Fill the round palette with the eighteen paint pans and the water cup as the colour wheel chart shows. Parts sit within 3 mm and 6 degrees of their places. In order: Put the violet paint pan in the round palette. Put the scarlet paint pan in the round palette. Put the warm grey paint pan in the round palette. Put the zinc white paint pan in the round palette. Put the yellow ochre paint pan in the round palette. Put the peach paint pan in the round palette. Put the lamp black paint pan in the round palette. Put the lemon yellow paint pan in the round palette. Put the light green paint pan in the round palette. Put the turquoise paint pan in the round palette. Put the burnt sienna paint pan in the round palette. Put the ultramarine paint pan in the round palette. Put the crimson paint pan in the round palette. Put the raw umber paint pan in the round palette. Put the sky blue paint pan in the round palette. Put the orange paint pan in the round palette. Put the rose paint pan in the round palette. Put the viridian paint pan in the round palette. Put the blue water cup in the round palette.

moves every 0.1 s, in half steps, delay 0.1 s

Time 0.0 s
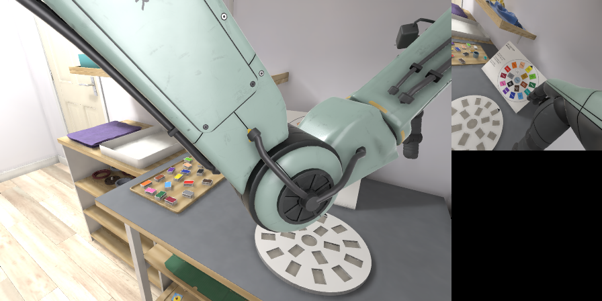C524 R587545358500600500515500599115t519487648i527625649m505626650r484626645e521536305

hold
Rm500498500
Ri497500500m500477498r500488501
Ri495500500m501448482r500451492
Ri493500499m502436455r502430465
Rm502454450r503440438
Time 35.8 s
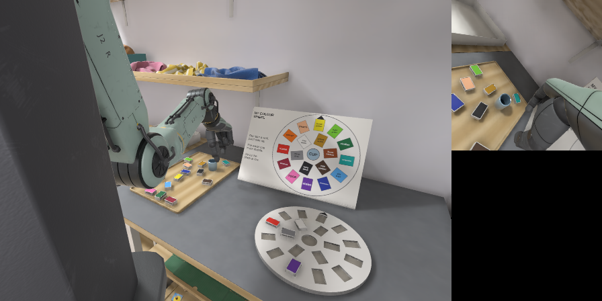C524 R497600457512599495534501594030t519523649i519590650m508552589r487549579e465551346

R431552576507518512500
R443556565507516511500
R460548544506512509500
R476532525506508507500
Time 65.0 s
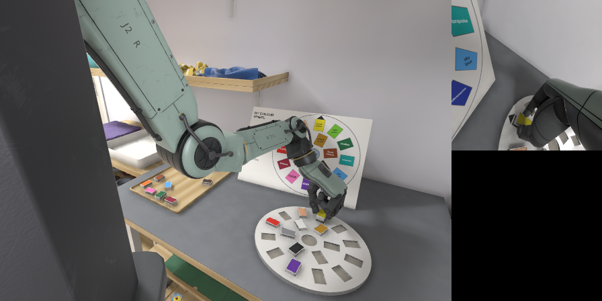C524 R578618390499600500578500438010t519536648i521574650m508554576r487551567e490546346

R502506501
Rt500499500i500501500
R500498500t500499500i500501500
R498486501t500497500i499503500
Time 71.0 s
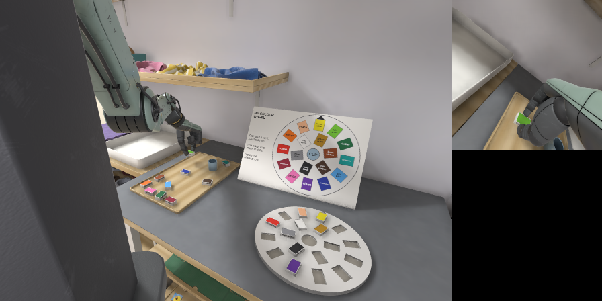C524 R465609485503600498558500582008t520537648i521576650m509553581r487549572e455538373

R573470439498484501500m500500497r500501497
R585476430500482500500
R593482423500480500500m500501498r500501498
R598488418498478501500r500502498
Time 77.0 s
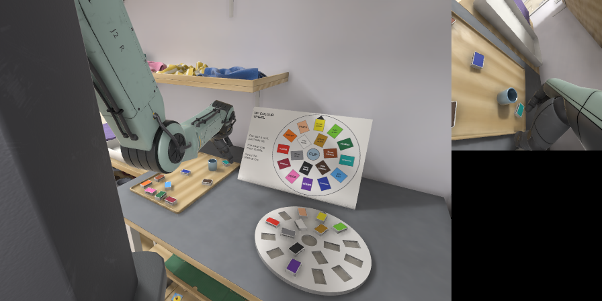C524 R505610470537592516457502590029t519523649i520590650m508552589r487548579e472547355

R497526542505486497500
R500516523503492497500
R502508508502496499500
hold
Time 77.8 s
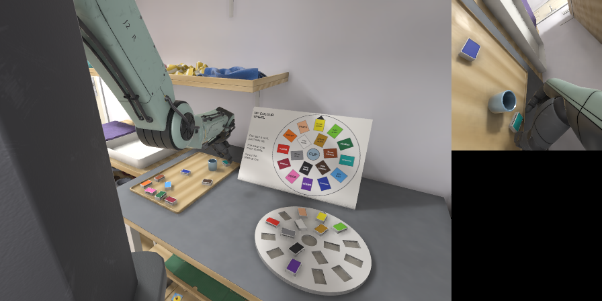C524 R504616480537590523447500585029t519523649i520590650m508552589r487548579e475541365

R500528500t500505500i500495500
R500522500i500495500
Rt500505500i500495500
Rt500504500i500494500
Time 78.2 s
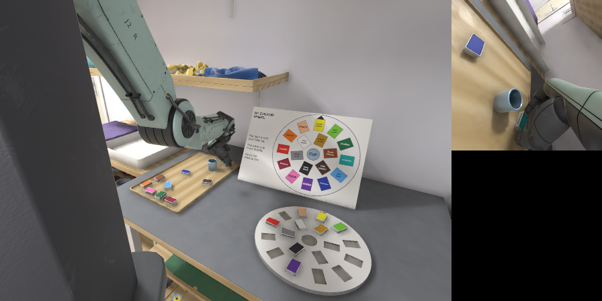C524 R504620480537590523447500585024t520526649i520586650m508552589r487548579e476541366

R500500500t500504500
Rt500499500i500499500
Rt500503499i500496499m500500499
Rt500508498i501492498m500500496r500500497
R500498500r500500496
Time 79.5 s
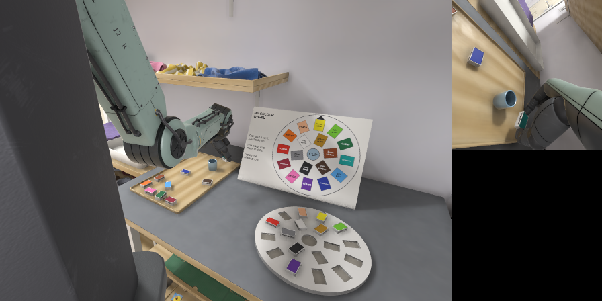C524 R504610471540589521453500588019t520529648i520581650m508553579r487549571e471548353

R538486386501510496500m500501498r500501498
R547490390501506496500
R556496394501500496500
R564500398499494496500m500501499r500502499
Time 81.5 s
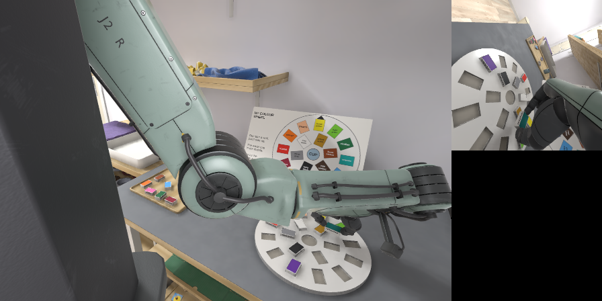C524 R577612366528588538420499560020t520529649i520582650m508554576r487552568e504545320

R521516440494502502500
R511510464
R504506484496502501500
hold
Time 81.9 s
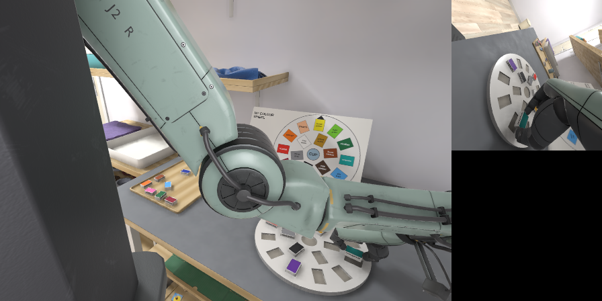C524 R582616352527590535420500561020t520529649i520582650m508554576r487552568e511541316

R500500500
hold
Rt501507499i501494499
R500504500t500503499i500497499
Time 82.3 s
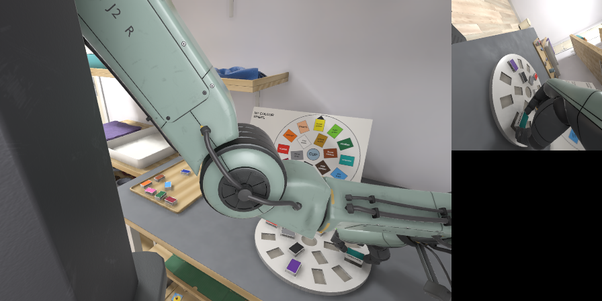C524 R582616352527590534421500561020t520529649i520582650m508554576r487552568e511541316

R500512500t500499500i500501500
R500512500
R500508500t500499500
Rt500499500i500501500
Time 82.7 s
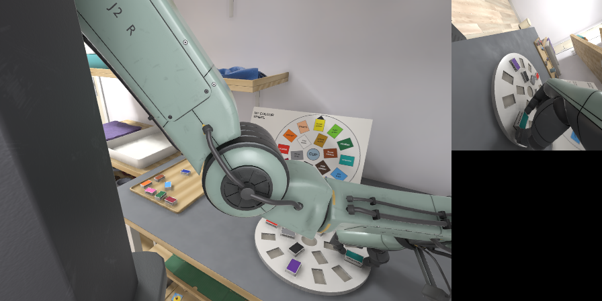C524 R582618352527590534421500561022t520528649i520583650m508554576r487552568e512541316

Rt500498500i500502500
R500490500t500496500i500504500
R500474500t500497500m500499504r500498504
R495470503m500499507r500497507
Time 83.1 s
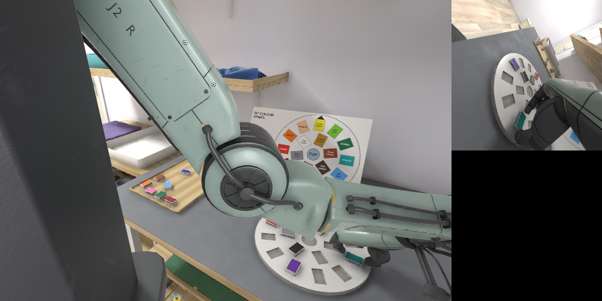C524 R582617352527590534421500561026t520525649i520586650m508554576r487552568e512541316

R486478508m500500507r500497508
R465484524499500502500m500500507r500499507
R444484540497500505500i499500500m500499506r500500505
R423486554495498505500m500500503r500500503
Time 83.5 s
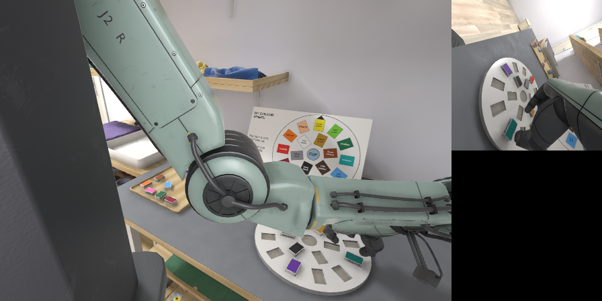C524 R577612355526591533421500561027t520524649i520587650m508553585r487549577e506544317

R405488563493498504500m500500502r500500502
R398492567493500506500m500500502
R396494569494500508500
R397496571494498508500m500500502
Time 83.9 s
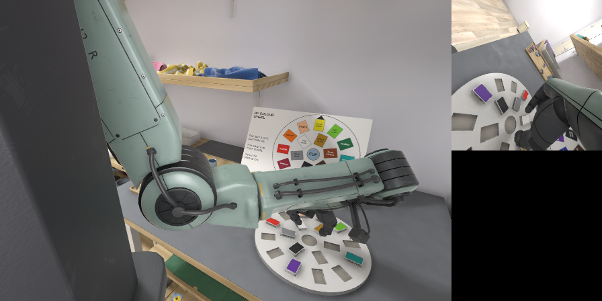C524 R557610369522593528421501561027t520524649i519588650m508553588r487549580e489551321

R396498569495498505500t500501500
R396500569495500505500
R396500569494500508500
R396500569494498508500
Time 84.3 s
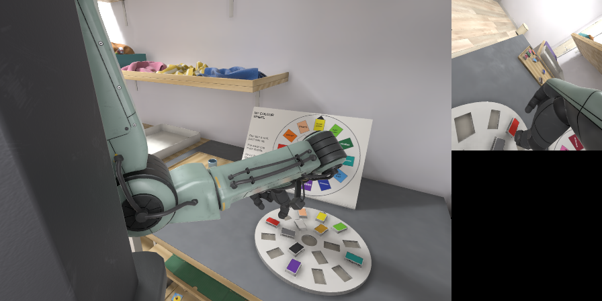C524 R534609384519596522421501561027t520525649i519588650m508553589r487549580e474554322

R396500569496498507500
R399500571496500507500
R399500571496500507500
R396500569496498507500
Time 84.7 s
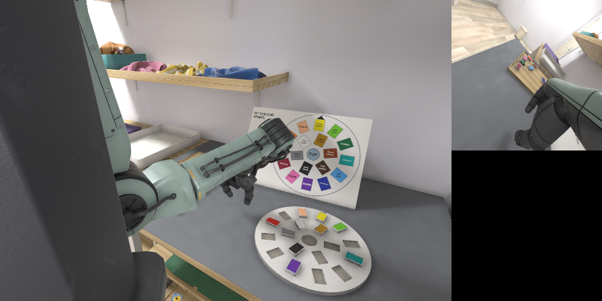C524 R512609399514598517420501560026t520525649i519588650m508553589r487549580e465556321

R396500569496498507500
R396502569496500507500
R397506571496500507500
R397508571496498507500
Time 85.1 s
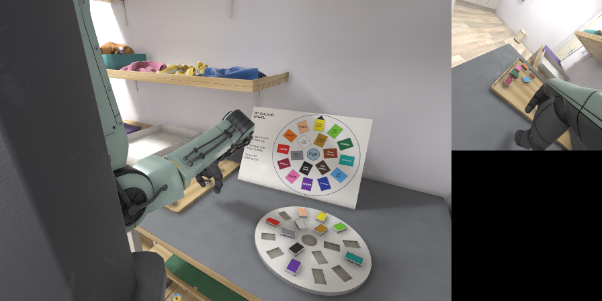C524 R489609414510599511420501560026t520525649i519588650m508553589r487549580e463556322

R397510571494498508500
R397512571494500508500
R397512571496500507500
R398512569496500507500
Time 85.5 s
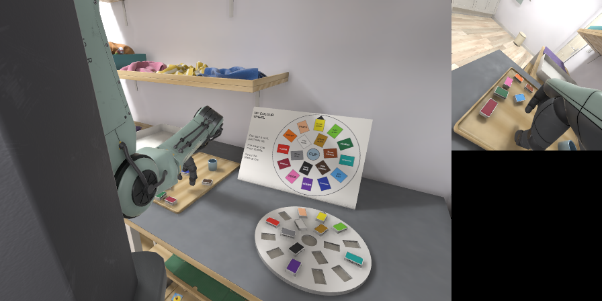C524 R466612430506600506420502559026t520525649i519588650m508553589r487549580e463555330

R398512569496500507500
R407512564496500507500
R421510554496500507500
R444508540
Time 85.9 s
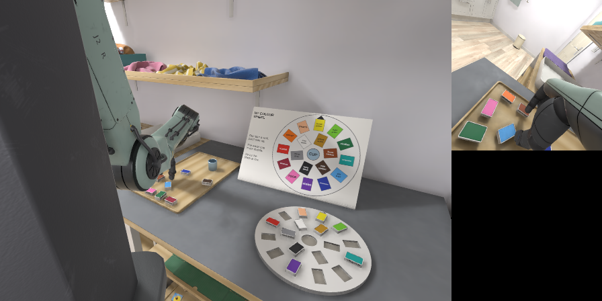C524 R445615444502600500419501559026t520525649i519588650m508553589r487549580e462552343

R467506523501500504500
R486502510
hold
hold
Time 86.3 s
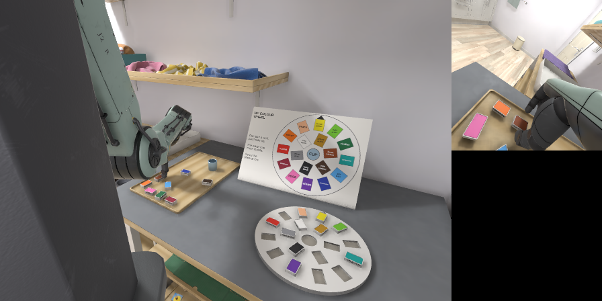C524 R439616448500600500419500559026t520525649i519588650m508553589r487549580e460550349

hold
R499502502500498500500t500501500i500499500
R499504502500496500500t500504500i501495500
R500504500t500505500
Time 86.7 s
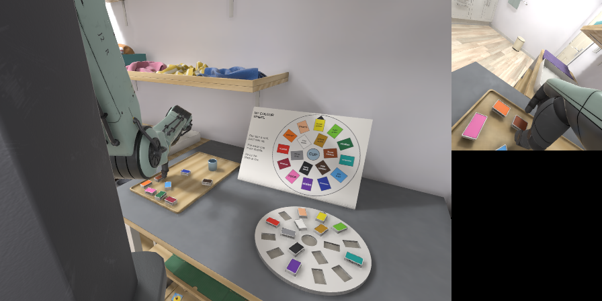C524 R439616448500600500419500558026t520525649i519587650m508553589r487549580e461550349

R502506499t500505500i501495500
R500514500t500504500i500495500
R500522500t500504500i500495500
R499518498t499504500i500495500
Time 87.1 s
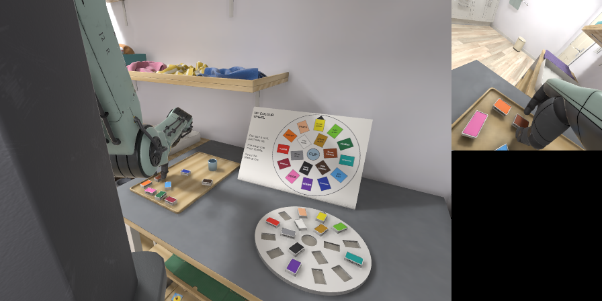C524 R439618448500600500418500558017t520531649i520581650m508553589r487549580e461550350

R500508500t500504500i501495500
Rt500504500i501495500
Rt500504500i500495500
Rt500501499i500498499
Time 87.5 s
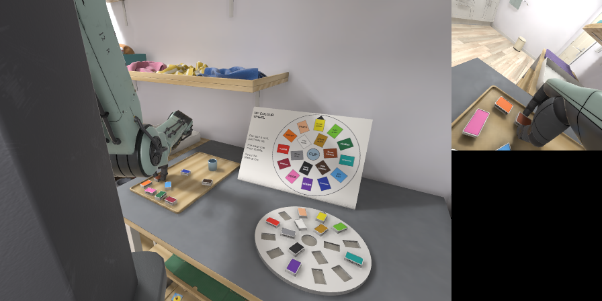C524 R439620448500600500418500558010t520535649i521576650m508553590r487549580e461550350

Rt500505498i500495498m500500498r500500498
Rt501508498i501493498m500499496r500500496
R500498500
R500484500m500500496r500500496
R502470499i501493498m500500496r500500497
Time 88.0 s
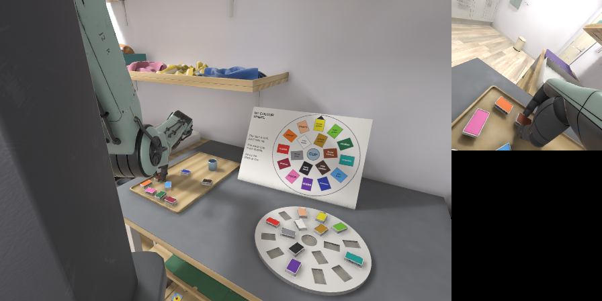C524 R439620448500600500418500558008t520536648i521575650m508552586r487549576e461550350

R509466495500502500500m500500496r500500497
R519468487500506500500m500500496r500501497
R541470475500512500500
R564472462500518500500m500500496r500501497
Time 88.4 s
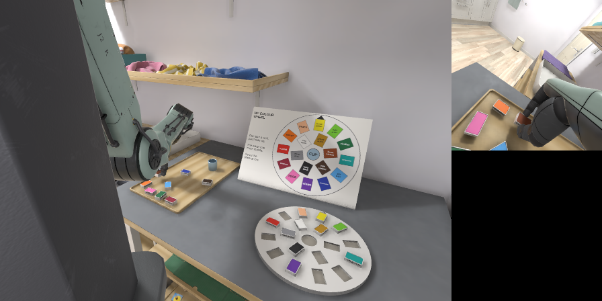C524 R441613447500600500420500560009t520536649i521575650m508552582r487549572e461551347

R585476448498524501500
R599482438498528501500m500500497r500501497
R605488435498530499500
R607492434498530499500m500501498r500501498
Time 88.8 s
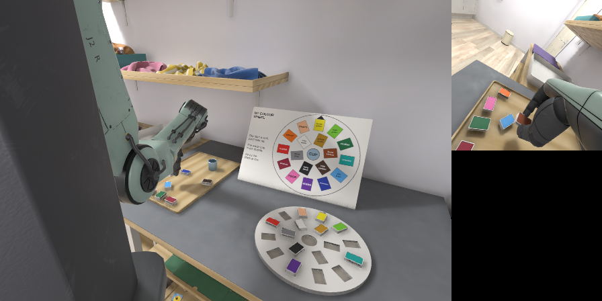C524 R458608436499600501431499572009t520536649i521575650m508553578r487550569e463554334

R609496436499530498500
R609500436499530498500
R607502434498530499500
R607502434498532499500
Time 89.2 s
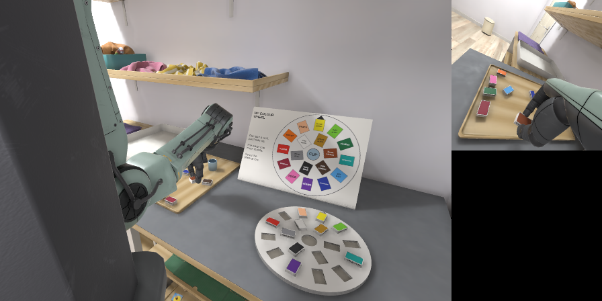C524 R481606422499600501449499586009t520536649i521575650m508553576r487551567e462556322

R607502434498532499500
R607500436497530497500
R607500436497530497500
R609502436498530499500
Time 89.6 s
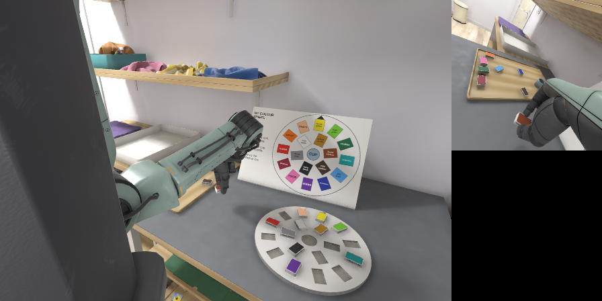C524 R504606407499600501471499596009t520536649i521575650m508553576r487551567e460556317

R608504434498530499500
R607506434497530497500
R607512434497532497500
R609516436498532499500
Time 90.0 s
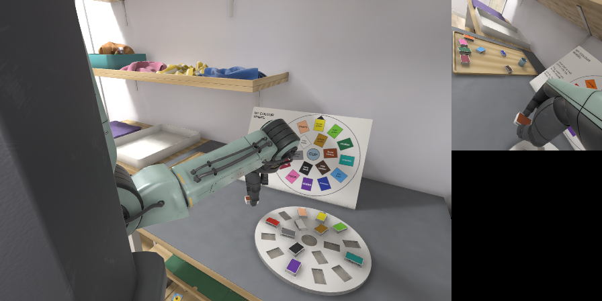C524 R528607392499600501493499600009t520536649i521575650m508553576r487551567e462556318

R609518436498530499500
R608520434498530499500
R608522434499532498500
R605522437499530496500
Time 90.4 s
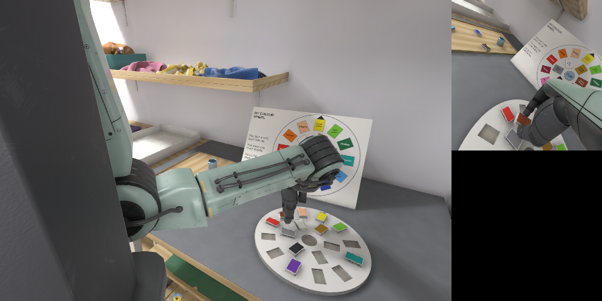C524 R551611378499600501517500599009t520536649i521575650m508553576r487551567e470555319

R592520442497526497500
R576516453498522499500
R552512469498516499500
R529508484
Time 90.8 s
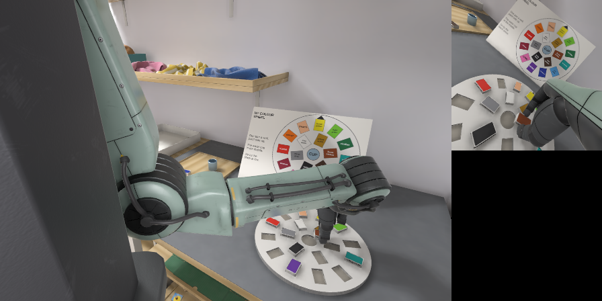C524 R570615365499600501536500593009t520536649i521575650m508553576r487551567e481553319

R512504493499504496500
hold
hold
hold
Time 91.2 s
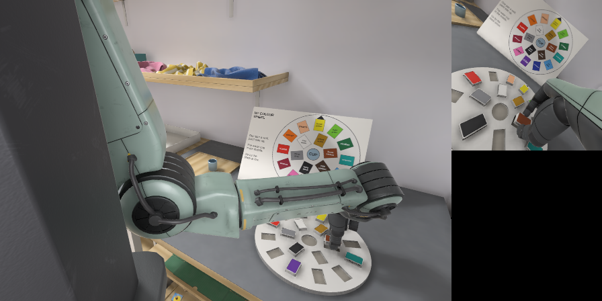C524 R574616363500600500540500592009t520536649i521575650m508553576r487551567e483553319

R500508500t500505499i501495499
R502514499t500502500i500498500
R502512499t500499500i500501500
R500506500
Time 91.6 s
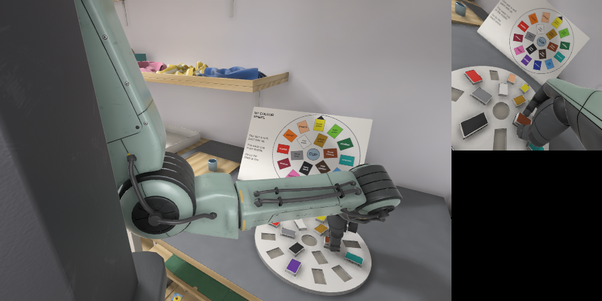C524 R574618363500600500540500592010t519536649i521575650m508553576r487551567e483553319

Rt500499500i500501500
R498498501t500499500i500501500
R500484500t500497500i499503500
R498472501t500495500i499506500m500499503r500499503
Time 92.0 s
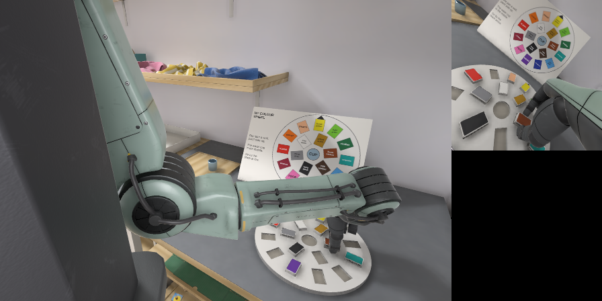C524 R574619363500600500540500592012t519534649i521577650m508553576r487551567e483553319

R493472506t500496500m500500505r500498507
R483478515m500497507r500497508
R463480531m500500508r500498508
R441484549
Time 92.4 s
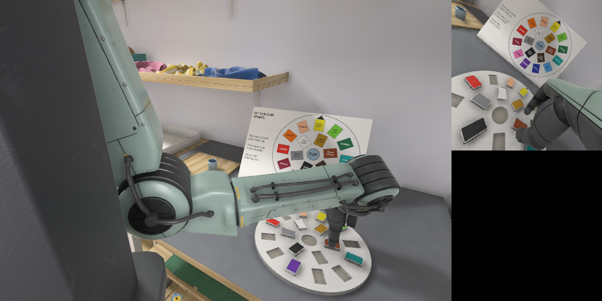C524 R573613365500600500540500592019t519530649i520582650m508552581r487549574e481553319

R423488566m499501505r500500503
R411488576r500501502
R406492581m500500503
R406496581r500500501
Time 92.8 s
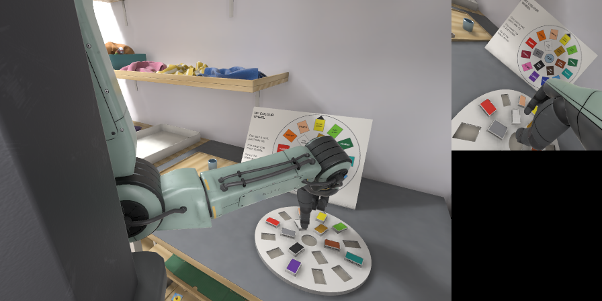C524 R557610378501600499540500592019t519530649i520583650m508552587r487548579e469555319

R406500581
R404500582502502501500
R404500582
R406500581
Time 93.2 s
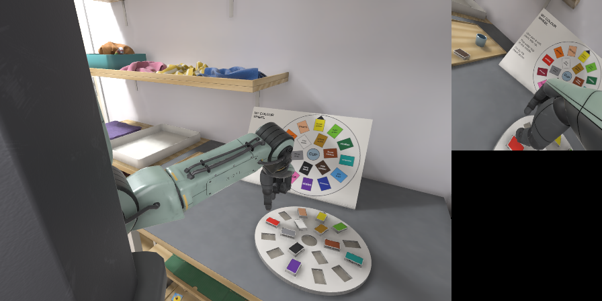C524 R536609396501600499541501591019t519529649i520583650m508552589r487548580e459556316

R406500581
R406500581
R404502582
R404502582
